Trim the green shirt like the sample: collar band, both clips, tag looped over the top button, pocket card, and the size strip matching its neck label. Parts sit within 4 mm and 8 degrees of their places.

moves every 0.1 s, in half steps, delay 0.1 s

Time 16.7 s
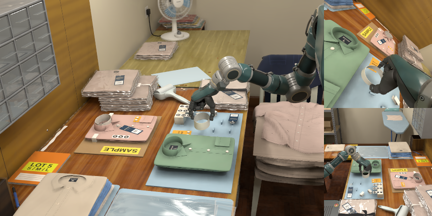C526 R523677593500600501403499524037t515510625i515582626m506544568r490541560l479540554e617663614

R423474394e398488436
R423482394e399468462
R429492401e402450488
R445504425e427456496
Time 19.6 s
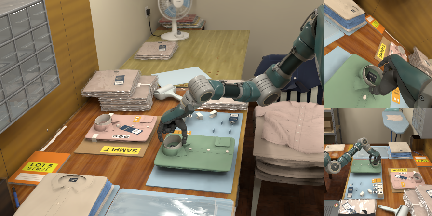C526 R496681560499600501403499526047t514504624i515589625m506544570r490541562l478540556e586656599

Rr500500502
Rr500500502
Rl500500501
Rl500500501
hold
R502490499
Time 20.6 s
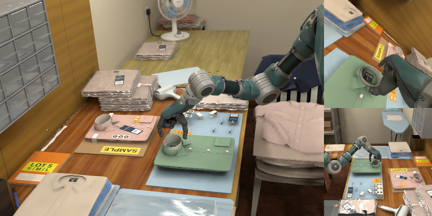C526 R497676562499600501404499528045t515506624i515588625m506544574r490540566l479539559e585656600

R555496591500516500500t500511500i500488500
R561506606500518500500t500510500i500488500e566506570
R562512610500520500500t500509500i500495500e573500572
R563516608499520498500t500507500i500495500
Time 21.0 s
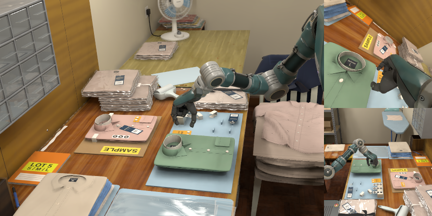C526 R509676582499600501408499539024t515519624i515573626m506544574r490540566l479539559e597657612

R563518606499518498500t500500499i500496500
R563520606502518499500t500501499i500492499m500500498r500500497l500501498
R561520608502520499500t500499500i500499500m500500501r501500500l501500500
R561522606500520500500t500504500i500497499m500500499r500500499l501500500
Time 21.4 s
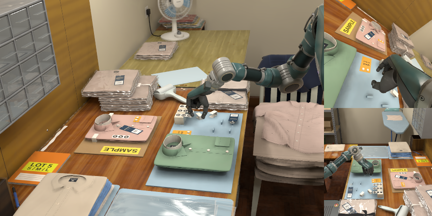C526 R523680606499600501414499552018t515523624i515567625m506544573r490540565l478539558e615656625

R561526606500518500500t500500501i500501501m500500502r500500501e586468552
R562526604500518500500i500499500m500500501l500500501e582462547
R559526600500518500500t500503499i500496499m500500499r500500499l500500499e576462538
R551526584502516499500t500502500i500501500m500500501r500500501l500500501e560468526
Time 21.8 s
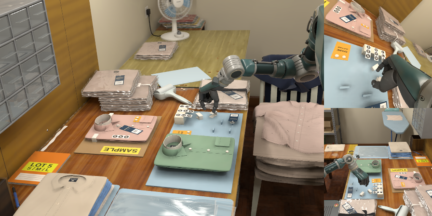C526 R536685629499600500422500563017t515523624i515567626m506543574r490540566l479539559e634650635

R536524559502512499500
R521516534m500500501r500500501l500500501
Ri500501500
R502500501
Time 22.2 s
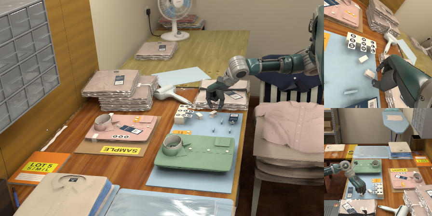C526 R543690640499600500427499568015t515526624i515569626m506543574r490540566l479539560e644645639

hold
hold
R501512498500502500500
R499526498
R499526498
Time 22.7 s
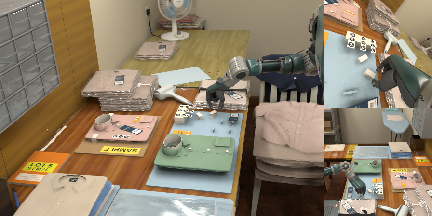C526 R543692640500600500428499569015t515526624i515568625m506544574r490540566l479539560e644645638

R501516498502500499500
R501508498
hold
hold
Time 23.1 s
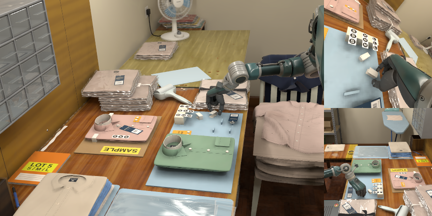C526 R543695640500600501428499569015t515526624i515568625m506544574r490540566l479539560e644647637

Rt500503500i500497500
Rt500505500i500495500
Rt500505500
Rt500505500i500495500
Rt500504500i500495500
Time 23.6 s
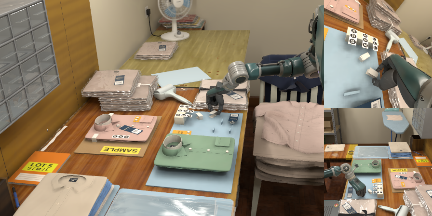C526 R543695640500600501428499569009t515530624i516564626m506543574r490540566l479539560e644647637

Rt500504500i500495500
Rt500501499i500498499
Rt500505498i501494498m500500499r500500499l500500499
Rt501510497i502490497m500500497r500500497l501500497
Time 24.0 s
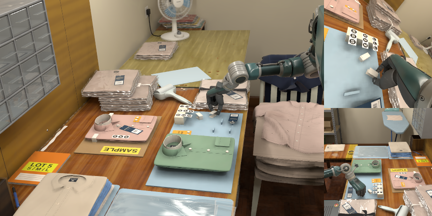C526 R543695640500600501428499569006t515531625i515562626m506544574r490540566l479539560e644647637

Rt501512497i502489497
Rm500500497r500500497
Rm500500497r500500497l501500497
Rm500500497r500500497
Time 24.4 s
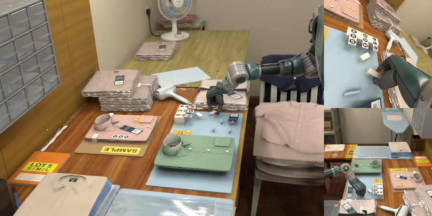C526 R543695640500600501428499569004t515533624i516561626m506544571r490540563l479539557e644647637

Rm500500497r500500497
Rm500500497r500500497l500500498
R501496496
R493476487498496501500m500500497r500501497l500501498
